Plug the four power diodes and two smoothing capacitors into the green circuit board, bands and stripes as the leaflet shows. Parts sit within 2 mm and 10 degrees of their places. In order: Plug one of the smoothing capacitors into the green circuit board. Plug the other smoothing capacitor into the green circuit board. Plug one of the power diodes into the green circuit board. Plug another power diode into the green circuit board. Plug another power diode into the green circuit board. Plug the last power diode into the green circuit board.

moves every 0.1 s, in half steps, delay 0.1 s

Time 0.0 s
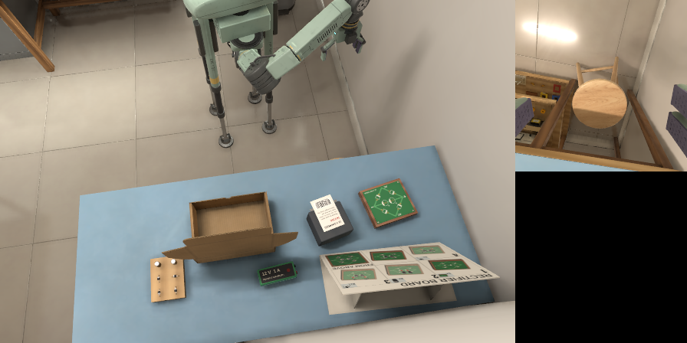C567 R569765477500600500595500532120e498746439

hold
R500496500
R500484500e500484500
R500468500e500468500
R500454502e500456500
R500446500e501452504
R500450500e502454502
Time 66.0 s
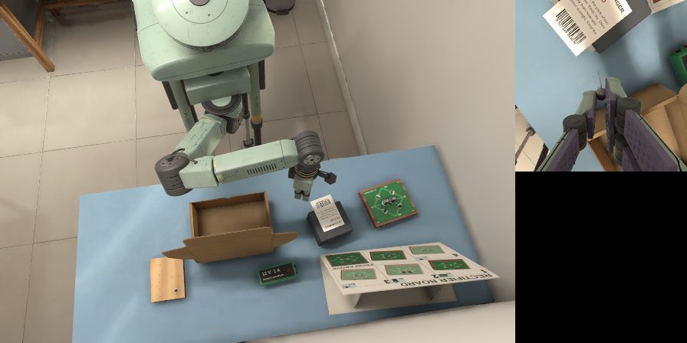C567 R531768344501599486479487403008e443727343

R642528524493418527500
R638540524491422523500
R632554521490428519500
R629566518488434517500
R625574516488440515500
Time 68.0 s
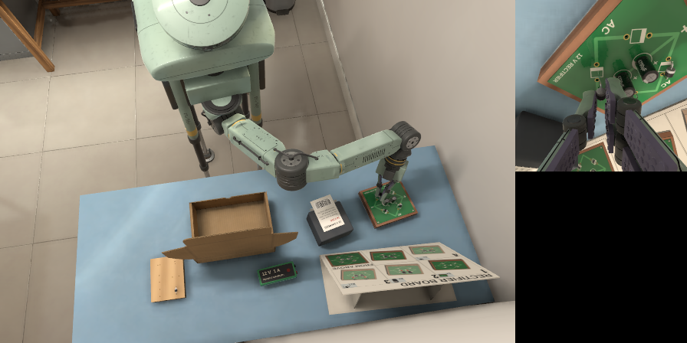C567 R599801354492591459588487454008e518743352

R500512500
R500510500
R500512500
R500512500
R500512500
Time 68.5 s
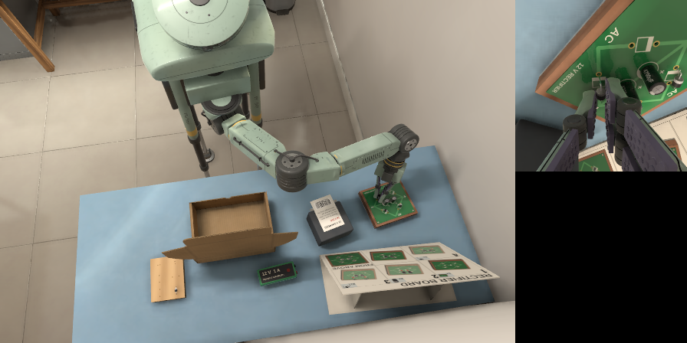C567 R599804354492591459588487454008e518744352

hold
hold
R500504500500500500510
R500504500500500500507
hold
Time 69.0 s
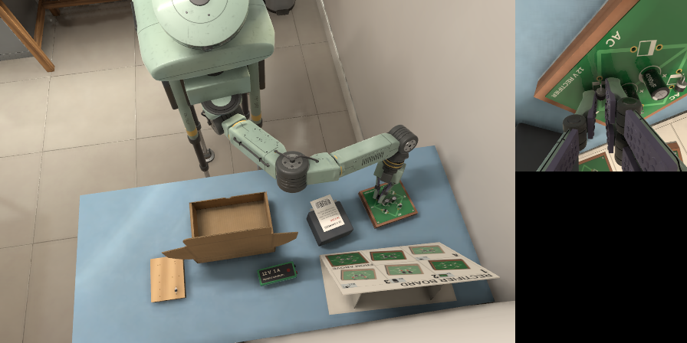C567 R599805354492591458588487454008e518745351

hold
R500500498
R500496500
R500486500
R500472500
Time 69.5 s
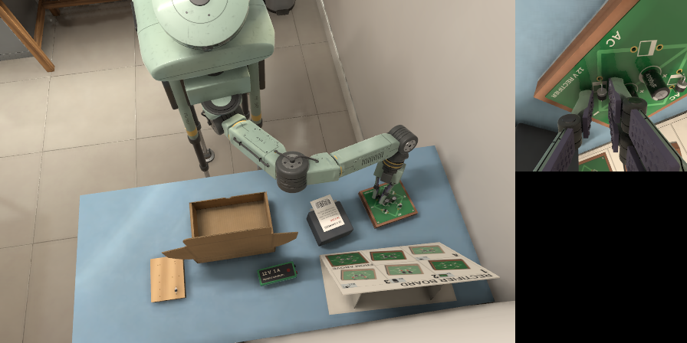C567 R599805354492591458588487454015e518745351

R500460500
R500450500
R496444499
R470436496504504499500
R439432490508510497505
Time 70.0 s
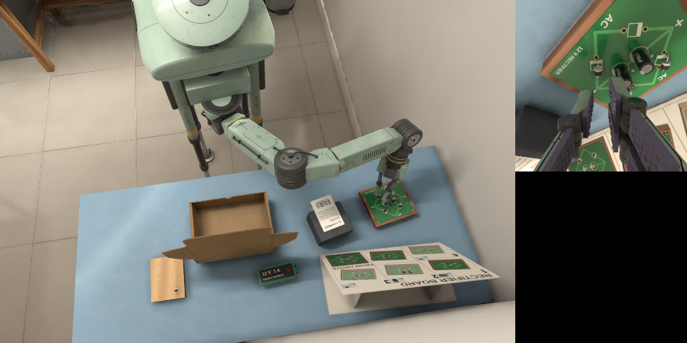C567 R599795354492591458588487454015e517740353

R407432484511516493500
R389430482513520492500e393466456
R378432479513524490500e377472456
R374438478514528488500
R366448477514534488500
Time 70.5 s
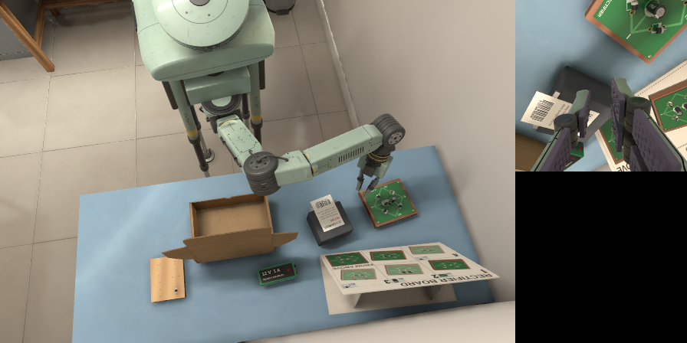C567 R576777351493594468580485441020e494731344

R360458478512536485500
R356472476508538483500
R358484476506540481500
R356496474507544479500
R354502474505546476500e328546521
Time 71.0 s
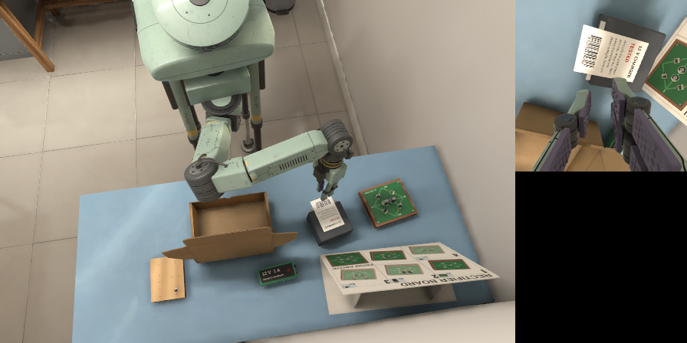C567 R541768345501597476555480419020e454729340

R358508474505546474500
R358510474505548472500
R356514472506550470500
R358514472506550469500
R360516472508550469500
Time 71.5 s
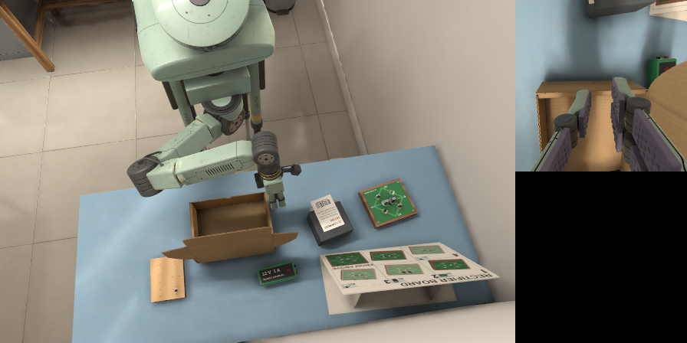C567 R504769338516596477512475404020e410745351

R358516472512550467500e377584630
R358516472514550468500e400578635
R359514470514550468500e424588625
R361516468518548468500e448590608
R359518466522548469500e460558612
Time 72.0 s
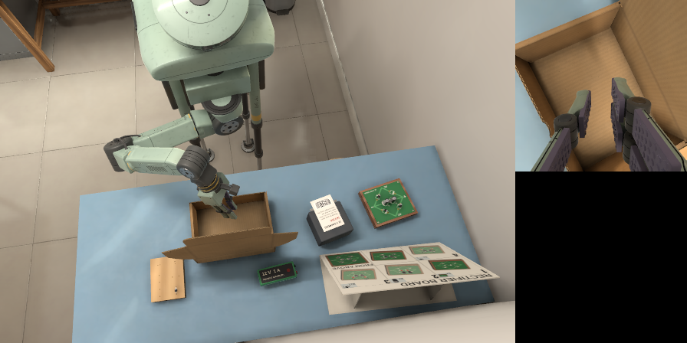C567 R468773331534591475464488408020e382768382

R361518464524546471500e471530601
R362518460526546473500e482520576
R365524455529544477500
R374528448532540484500e496484518
R379532434534538488500e499454496
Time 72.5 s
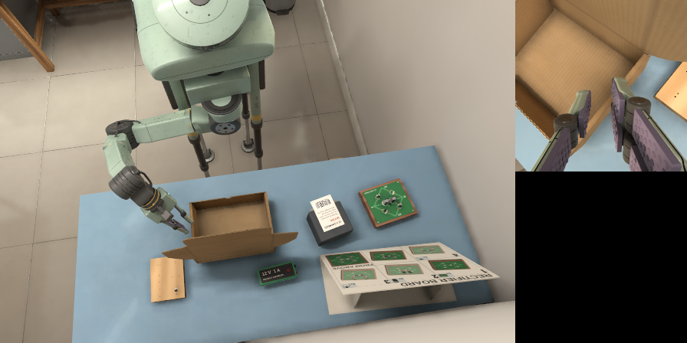C567 R432778322548585478431521431020e375779403

R394534426535536494500
R418536413536532503500
R450536405535528508500e528430409
R479534399532524516500e541426398
R503532400528522522500
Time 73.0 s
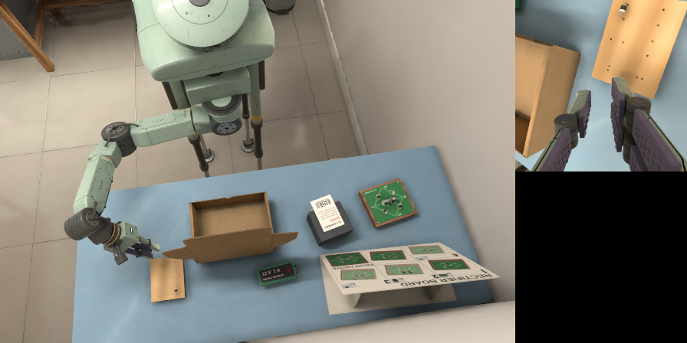C567 R407786302547588491416542464020e378766392

R532534407521518527500
R555532418517514528500
R570530438510510530500
R574528455504508529500
R557522477499504522500
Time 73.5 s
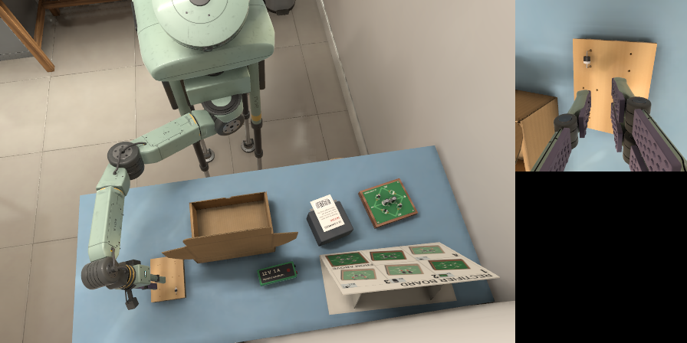C567 R415795281528596503405528485020e392756367

R539512493498502514500
R516506500
R506502501498500502500
hold
hold
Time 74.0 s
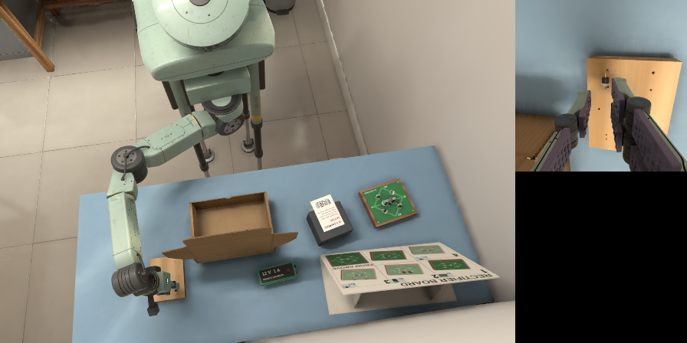C567 R423798278517598503402517487020e395754363

R500520498
R500540500500502500500
R500546500
R500536500
R502524500
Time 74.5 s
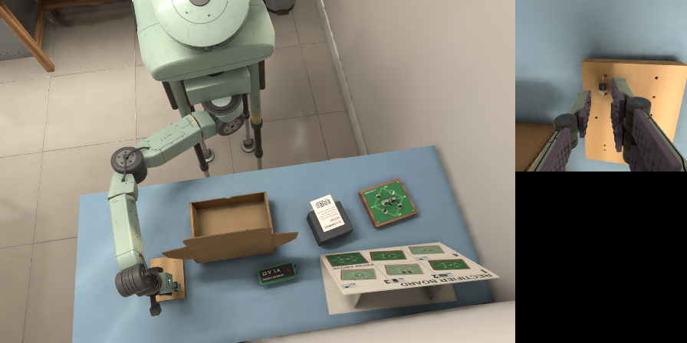C567 R423804278517598502402517487020e394757364

R502514500
R500506500
hold
hold
R500500500500500500480
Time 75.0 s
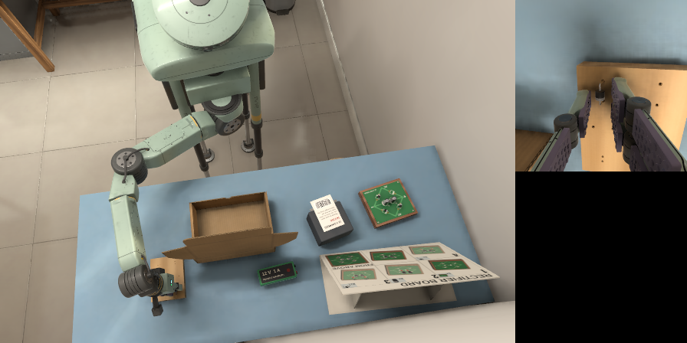C567 R423808278517599502402517487020e393759364

hold
hold
hold
hold
hold
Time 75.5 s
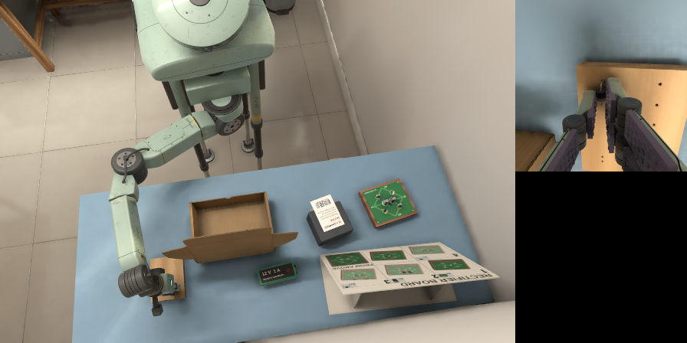C567 R423808278517599502402517487008e393759364

hold
hold
hold
hold
R500494500
R500488500
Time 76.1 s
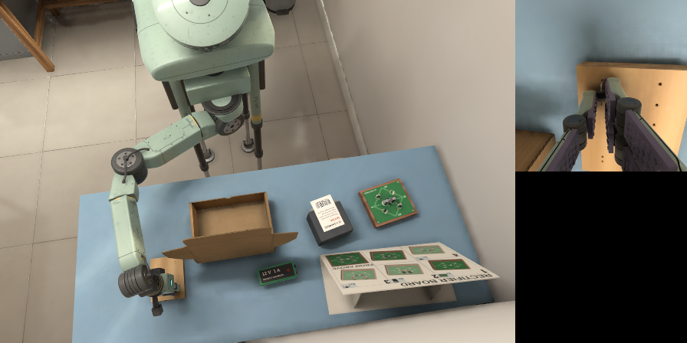C567 R423808278517599502402517487008e393759364

R500480500
R500474500
R500462500
R496452501500498498500
R473454505502494488500
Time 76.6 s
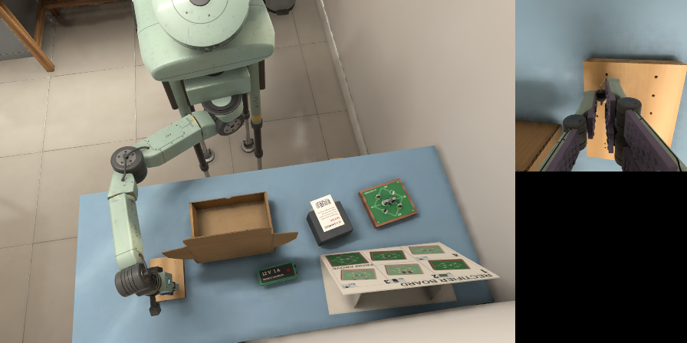C567 R423801278517598502402517487008e394756364

R448462514503490476500
R431470532498484467500
R431472554490476466500
R444472578478466467500
R462468594470460470500e438522609
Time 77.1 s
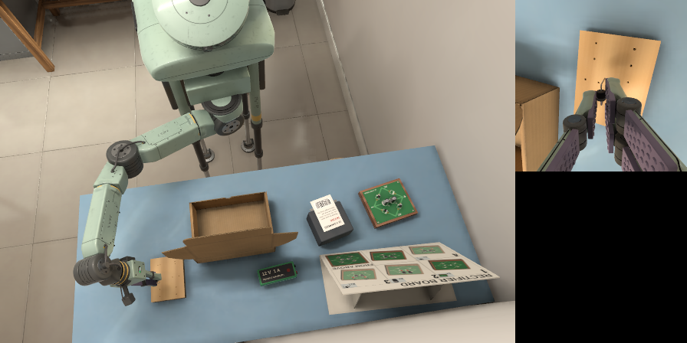C567 R410791286539592502412538472007e389758370

R493466602461454475500e443522620
R523462604454448482500
R558464596447440489500
R586464587444434497500
R610468572445432507500
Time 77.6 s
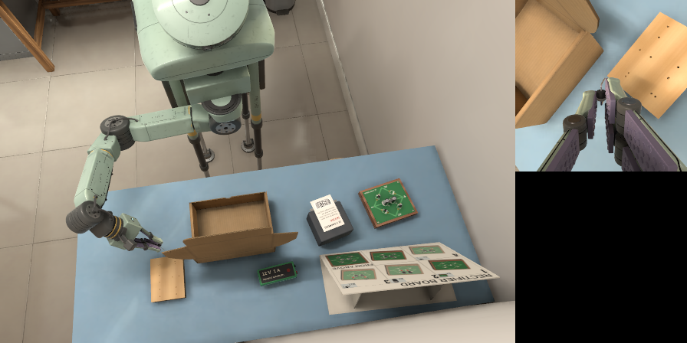C567 R414782311555583488442527423007e376767399

R627472562442428513500
R639476552443422519500
R640482542446420525500
R641486534450418530500
R645488532452414532500
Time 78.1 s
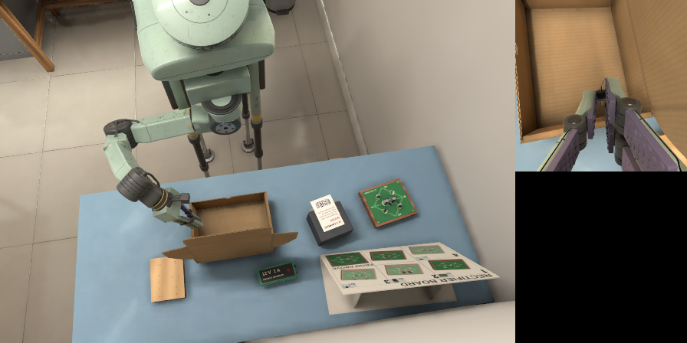C567 R447776325550585482504477403008e375775401

R641490532457414535500e533456399
R643490532459412535500e549440387
R642490528465412536500e568426378
R642490528471414535500e591422370
R644492528475414535500
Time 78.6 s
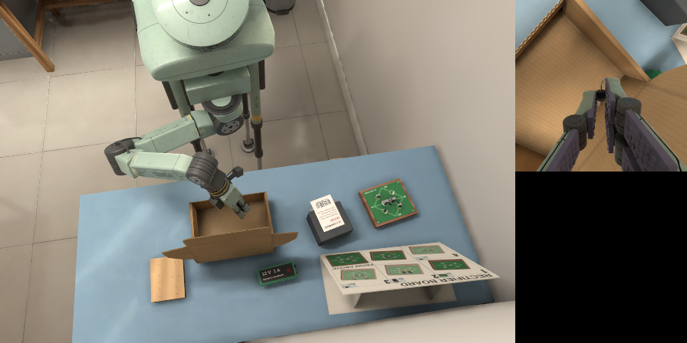C567 R484773333534593484578463449008e386762374

R640492528482418532500
R641492530486420530500
R640492528490426529500
R642492528493432527500
R644494528495436524500
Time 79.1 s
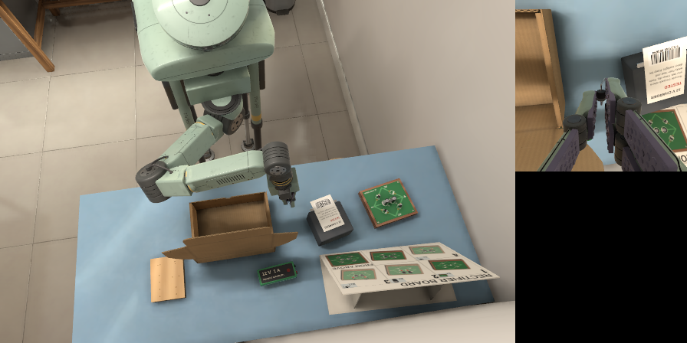C567 R520771340515598490597487518008e421743345

R642498528497440520500
R640504528500444518500
R644512528500450516500
R644520528498456514500
R640532526498460512500
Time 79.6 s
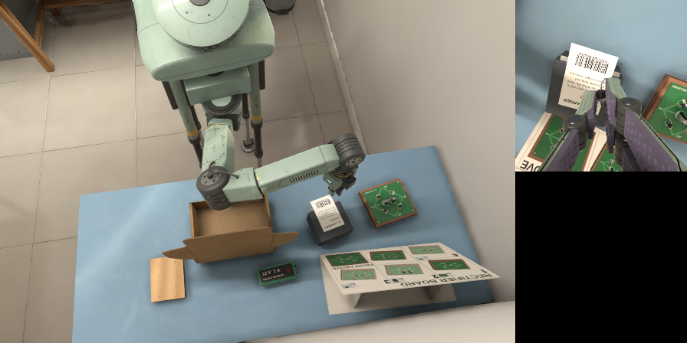C567 R557772348501600493577504564008e466735336

R634544525497466510500
R632554525497472508500
R632560525495474505500
R630564523494478503500
R626566522494482503500
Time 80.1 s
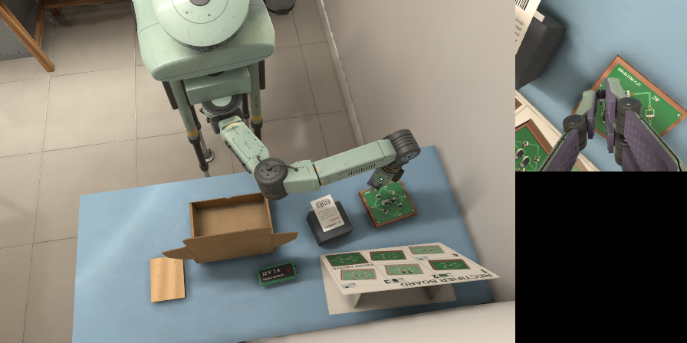C567 R591784354493599491555512583008e504740344

R609560518494488501500
R585548513494490501500
R556530507494492499500
R532518502496494499500
R512510498
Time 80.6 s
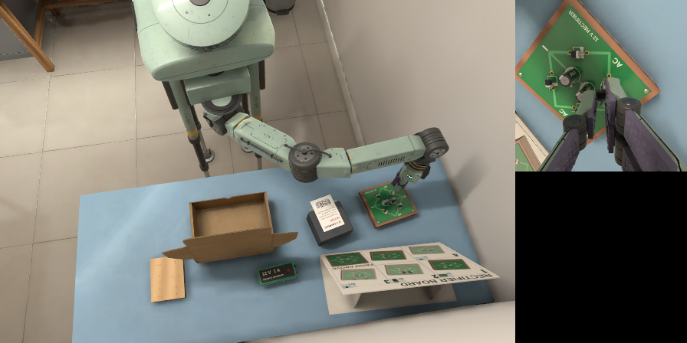C567 R613795359492599485545517588008e529748360

hold
hold
hold
R500516498496502501500
R500534498494502503500
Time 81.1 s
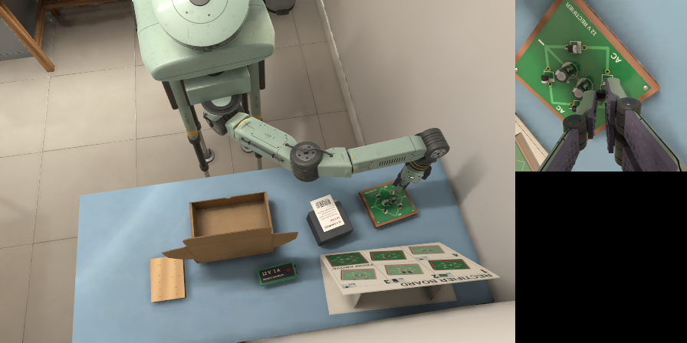C567 R614796359492599485545517588008e530748361

R500536498
R500526498
R500516498
R500514500
R500512500498500500500
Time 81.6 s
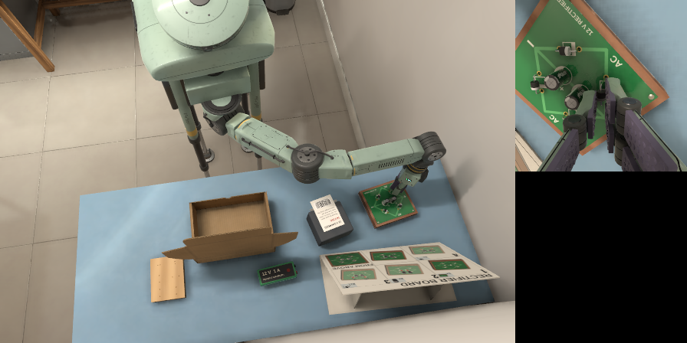C567 R614803358491598482545520587008e531751361

R500510500
R500514500
R500512498
hold
hold
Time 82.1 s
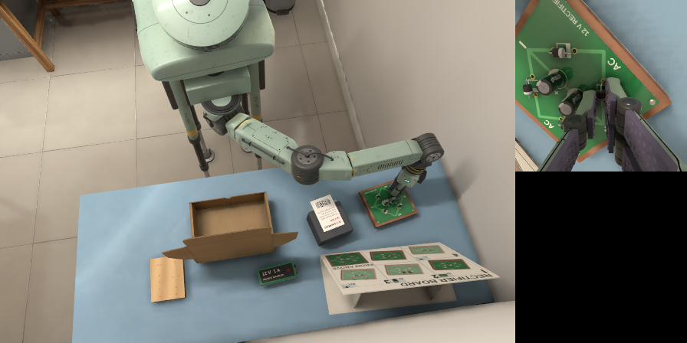C567 R614806358491598482545521587008e531753360

R500502500500500500510
R500502500500500500507
hold
R500500500
hold
R500494500
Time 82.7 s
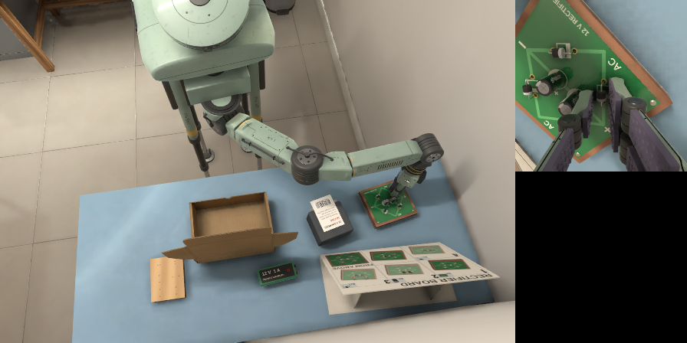C567 R614806358490598482545521587015e531753360

R500484500
R500470500
R500460500
R500452500
R500442500500500500540
